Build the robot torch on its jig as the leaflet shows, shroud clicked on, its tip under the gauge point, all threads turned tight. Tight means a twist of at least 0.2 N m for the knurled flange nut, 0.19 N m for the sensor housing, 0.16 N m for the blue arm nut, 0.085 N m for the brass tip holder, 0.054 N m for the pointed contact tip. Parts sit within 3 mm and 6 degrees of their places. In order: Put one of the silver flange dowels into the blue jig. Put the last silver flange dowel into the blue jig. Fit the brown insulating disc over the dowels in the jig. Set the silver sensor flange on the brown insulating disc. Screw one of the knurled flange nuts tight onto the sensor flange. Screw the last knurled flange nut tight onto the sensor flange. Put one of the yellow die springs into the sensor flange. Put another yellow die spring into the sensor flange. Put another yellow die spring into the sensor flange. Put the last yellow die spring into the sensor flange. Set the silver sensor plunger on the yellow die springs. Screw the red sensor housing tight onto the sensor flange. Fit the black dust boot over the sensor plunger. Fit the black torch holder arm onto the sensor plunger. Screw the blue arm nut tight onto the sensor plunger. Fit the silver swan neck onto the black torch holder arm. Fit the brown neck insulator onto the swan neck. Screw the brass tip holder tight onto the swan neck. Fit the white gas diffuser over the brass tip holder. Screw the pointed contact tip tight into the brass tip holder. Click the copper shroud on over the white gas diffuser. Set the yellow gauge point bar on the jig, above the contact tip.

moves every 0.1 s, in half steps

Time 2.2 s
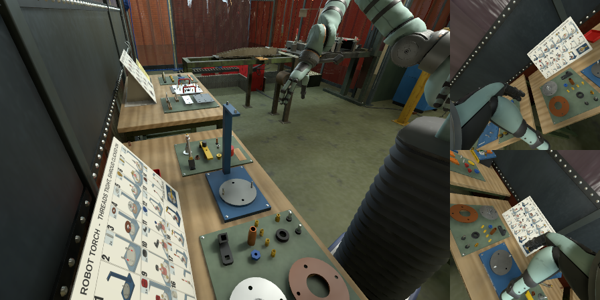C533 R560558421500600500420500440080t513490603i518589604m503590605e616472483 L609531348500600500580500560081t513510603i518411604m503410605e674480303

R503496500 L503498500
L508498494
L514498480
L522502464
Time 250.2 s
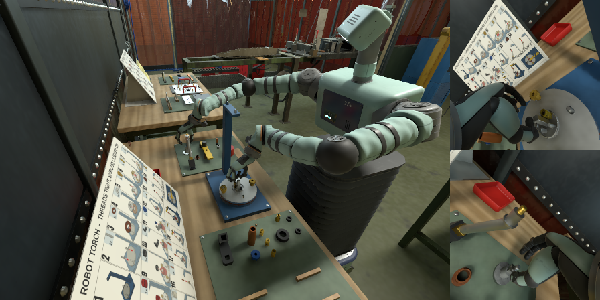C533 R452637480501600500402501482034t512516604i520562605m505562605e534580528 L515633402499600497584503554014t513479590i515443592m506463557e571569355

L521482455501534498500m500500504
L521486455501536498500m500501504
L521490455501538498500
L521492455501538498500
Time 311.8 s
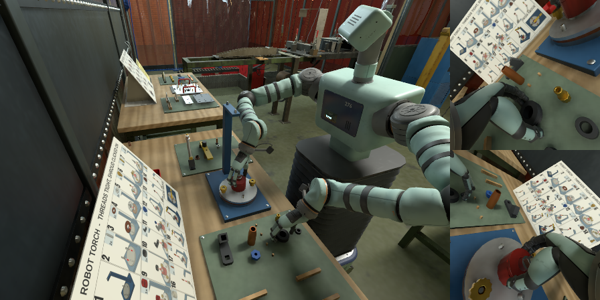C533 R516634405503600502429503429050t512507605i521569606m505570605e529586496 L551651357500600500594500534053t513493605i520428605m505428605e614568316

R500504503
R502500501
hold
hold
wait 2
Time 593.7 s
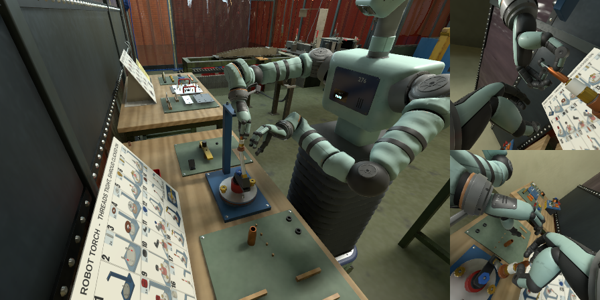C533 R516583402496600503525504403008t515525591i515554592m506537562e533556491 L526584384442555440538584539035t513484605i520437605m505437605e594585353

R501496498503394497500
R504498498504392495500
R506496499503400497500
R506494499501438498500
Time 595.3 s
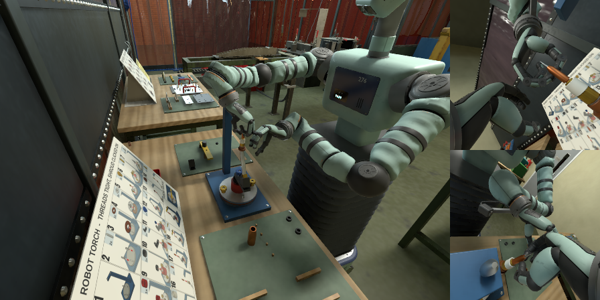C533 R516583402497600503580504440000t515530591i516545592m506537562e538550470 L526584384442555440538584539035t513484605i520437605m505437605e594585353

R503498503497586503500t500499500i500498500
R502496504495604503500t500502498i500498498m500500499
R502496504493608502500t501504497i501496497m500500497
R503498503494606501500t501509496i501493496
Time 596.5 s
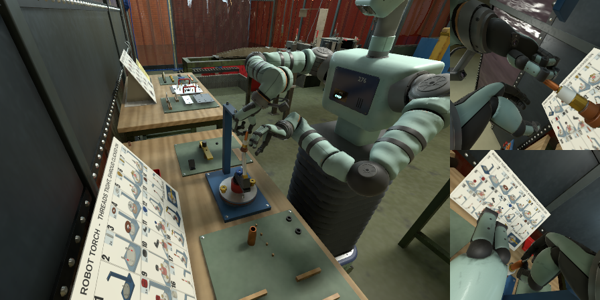C533 R516584403498600501400499493000t513533589i516541590m506537555e534541481 L526584384442555440538584539035t513484605i520437605m505437605e594585353

R504496495501600506500m500500498
R504496495501562506500m500501498
R504496495500522503500t502503499i500498499m500500498
Rt502501500i500499500m500501500
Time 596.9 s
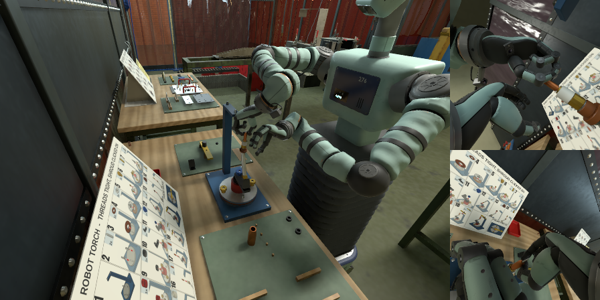C533 R516583402497600501405497531000t512534590i516542591m506537552e538533469 L526584384442555440538584539035t513484605i520437605m505437605e594585353

Rt502500500m500500502
Rt503502499i501498499m500500504
Rt503505497i501495497m500499502
R504496498500500500500t503506496i501494496
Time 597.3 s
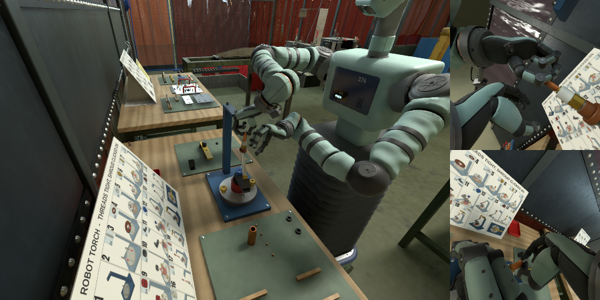C533 R516583402497600501405497531000t512534590i517542591m506537555e538533469 L526584384442555440538584539035t513484605i520437605m505437605e594585353

Ri501494496m500500498
hold
Rt503505497
Rt503504497i501496497
Rt503500499i501501499m500500502
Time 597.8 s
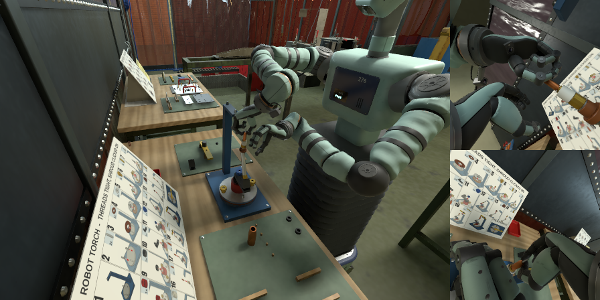C533 R516583403497600501405497531000t512534589i516542590m506537554e538533469 L526584384442555440538584539035t513484605i520437605m505437605e594585353

Rt502493501i499509501m500499506
Rt502489501i499514502m499501506
Rt502488502m499500505
Rt503490502i499506501m500500504
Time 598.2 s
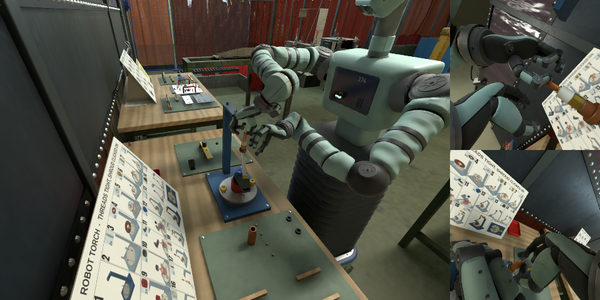C533 R516583403497600501405497531007t512526589i516555592m505537560e538533469 L526584384442555440538584539035t513484605i520437605m505437605e594585353

Rt504492502m500499503
hold
Rt502499501
R502498501t500503500
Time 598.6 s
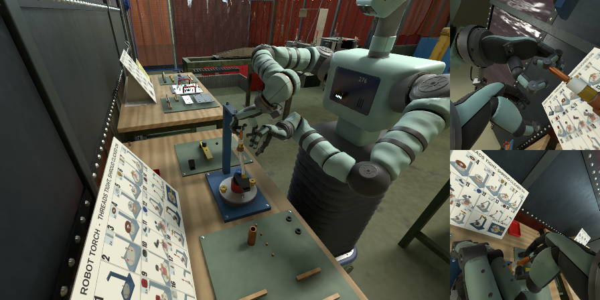C533 R516583402497600501405497531012t515521591i515555592m505536562e538533469 L526584383442555440538584539035t513484605i520437605m505437605e594585353

Ri500499500
Rt499503499
hold
hold
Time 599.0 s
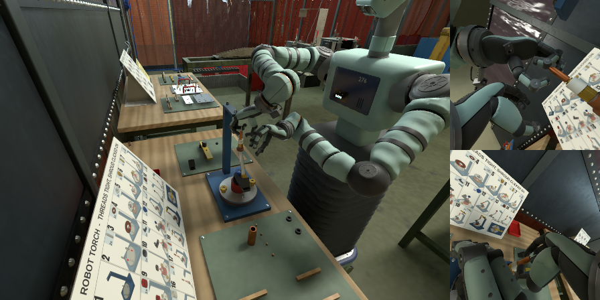C533 R516583402497600501405497531008t515524590i515554592m505536562e538533469 L526584384442555440538584539035t513484605i520437605m505437605e594585353

R503490500t500501500
R503482500503500500500
R503476500
R503474500m500501500
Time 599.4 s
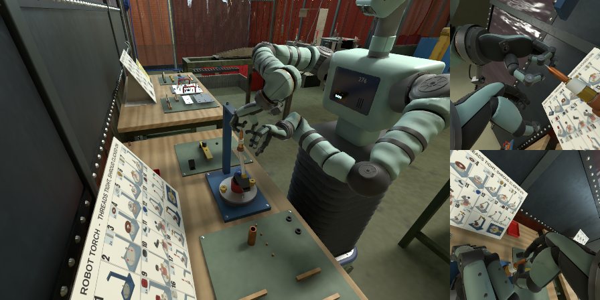C533 R516580402497600503405496530007t515525590i515554592m505536562e539531468 L526584384442555440538584539035t513484605i520437605m505437605e594585353

R503472503
R502472504
R502476501
R502480501m500499500
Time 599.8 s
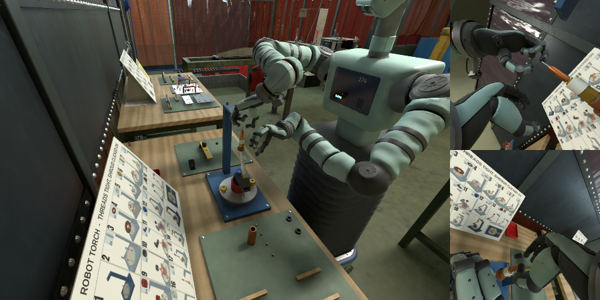C533 R516575402497600503405496531008t515525590i515554592m505537562e539527468 L526584384442555440538584539035t513484605i520437605m505437605e594585353

R503486503
hold
hold
R502498501
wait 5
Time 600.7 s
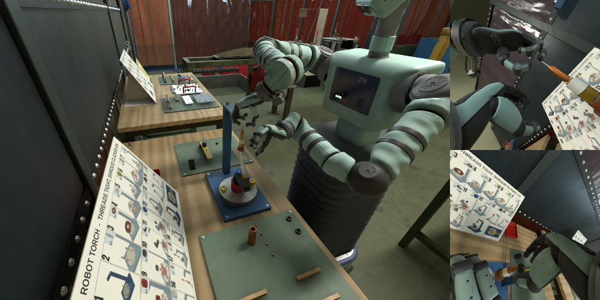C533 R516574402497600503405496531007t515525590i515554592m505536562e540526468 L526584384442555440538584539035t513484605i520437605m505437605e594585353

R500504513497500500500
R498512522
R499522517498502499500
R499530507
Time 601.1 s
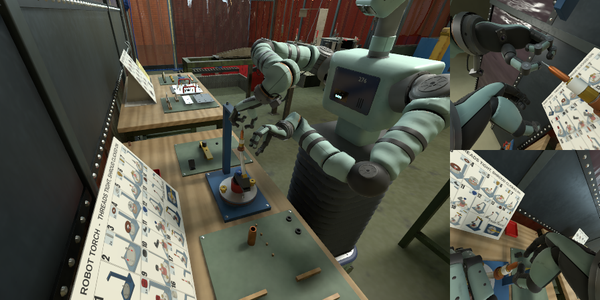C533 R516577405497600501405497531007t515525590i515554592m505536562e538528471 L526584384442555440538584539035t513484605i520437605m505437605e594585353

R502530501
R503526500e497530497
R504514501
hold
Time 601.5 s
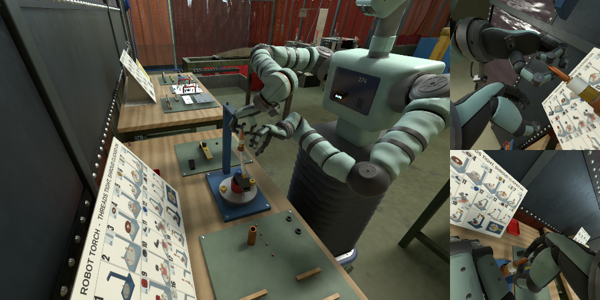C533 R516583404498600501405497531007t515525590i515554592m505536562e537533471 L526584384442555440538584539035t513484605i520437605m505437605e594585353

hold
hold
R502496501
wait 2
R503496500500496500500
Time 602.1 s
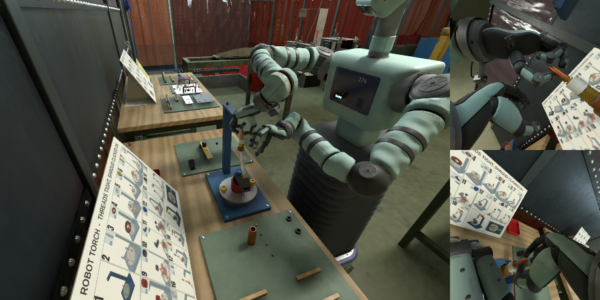C533 R516583404498600501405497531007t515525590i515554592m505536562e537533471 L526584384442555440538584539035t513484605i520437605m505437605e594585353

R503496497500494500500
R502498494500492500500
R502498494498482499500
R503498497500448497500
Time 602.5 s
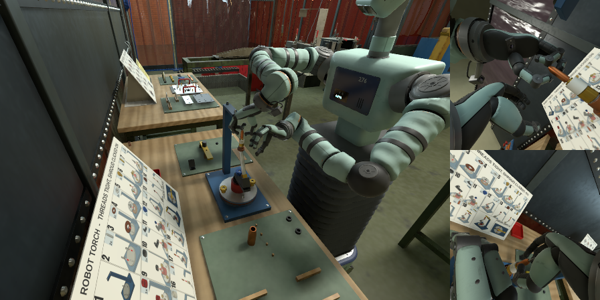C533 R516583403498600501403498523007t515525590i515554592m505536562e537534472 L526584384442555440538584539035t513484605i520437605m505437605e594585353

R502498501501412498500
R502498504500398500500
R502498504500394500500
R500498503500392500500
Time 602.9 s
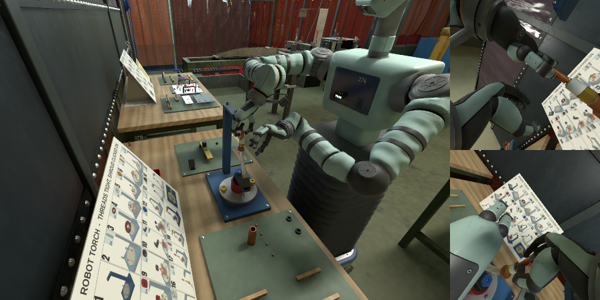C533 R516583403498600501412499452007t515525590i515554592m505536562e532547488 L526584384442555440538584539035t513484605i520437605m505437605e594585353

R502498501500394500500
R503498500501394498500
R500498500501394498500
R500496500500392497500
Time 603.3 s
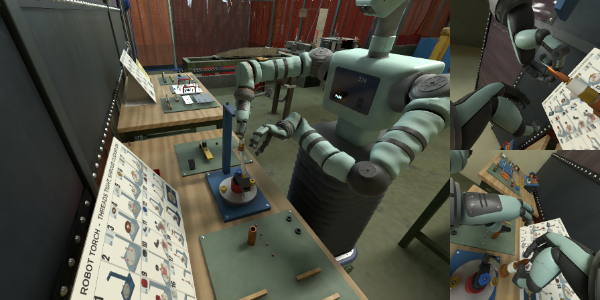C533 R516583403498600502485501401007t515525590i515554592m505536562e532554496 L526584384442555440538584539035t513484605i520437605m505437605e594585353

R503496500500394497500
R503498500501394498500
R503498500503394500500
R504496498503394500500
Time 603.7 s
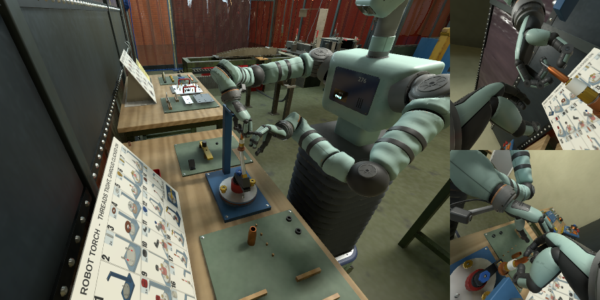C533 R516584403498600501562502421007t515525590i515554592m505536562e534554484 L526584384442555440538584539035t513484605i520437605m505437605e594585353

R504496498501400498500
R506496499500438500500
hold
R502496504503496503500
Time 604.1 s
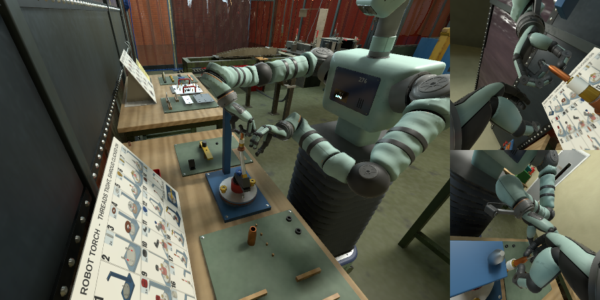C533 R516583402499600500586501450007t515525590i515554592m505536562e538549469 L526584383442555440538584539035t513484605i520437605m505437605e594585353

hold
hold
R503496503500504500500t500502500i500497499
Rt500504500i500494499
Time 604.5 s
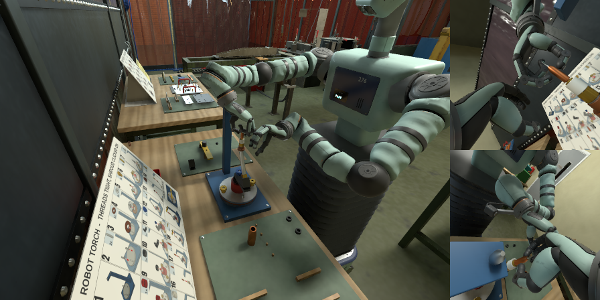C533 R516583403498600500586502449006t515526590i515553592m505536562e538549469 L526584384442555440538584539035t513484605i520437605m505437605e594585353

R503498503500504500500
R503498503500506500500i500495500
Ri501495500
R503496503500512500500t500498500i500499500
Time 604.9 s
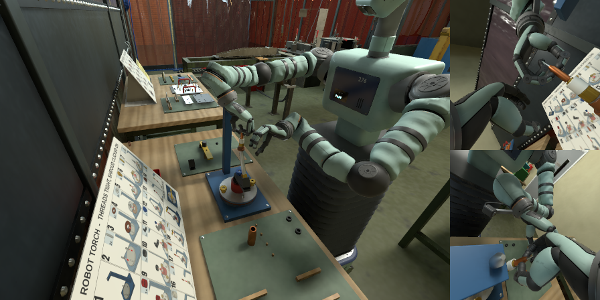C533 R516583403498600501584502446001t515528591i515548592m505536562e538549470 L526584384442555440538584539035t513484605i520437605m505437605e594585353

R502498501499550502500t500501498i500498498m500500499
R502498501499586502500t501504497i501497497m500500498
R502496504497604500500t501507497i501495497m500500497
R503496505497608500500m500500497e488520584
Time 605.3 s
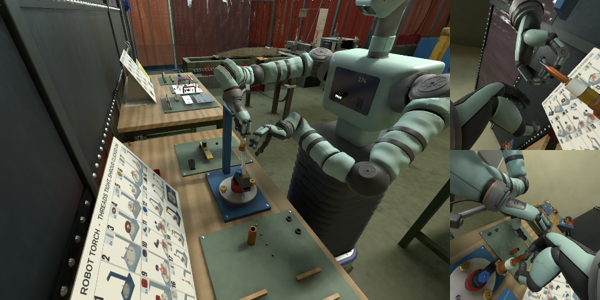C533 R516583403498600502543503410000t515530589i516546590m505536560e534554486 L526584384442555440538584539035t513484605i520437605m505437605e594585353

R505496504496606502500t501506498i501495498m500500497
R504496498496606502500i501495499m500500497
R505498497494606501500t500504499
R504498498496608502500i500496499m500500497
